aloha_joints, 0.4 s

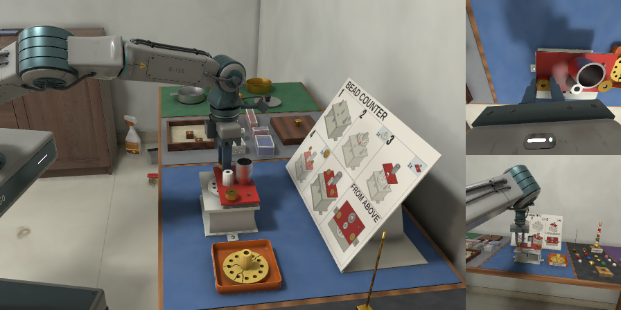R joints 25 62 61 72 -53 75 -167, 684 60 106, 0 0 -100, 38 -93 0, 25. Torso joints 470. Camera 799 -837 636, -9 87 -49, 99 12 2
[0.428, 1.081, 1.066, 1.263, -0.932, 1.307, -2.909, 0.23, 0.470]

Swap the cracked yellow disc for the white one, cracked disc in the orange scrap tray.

[0.371, 1.009, 0.908, 1.258, -0.784, 1.237, -2.105, 0.13, 0.470]
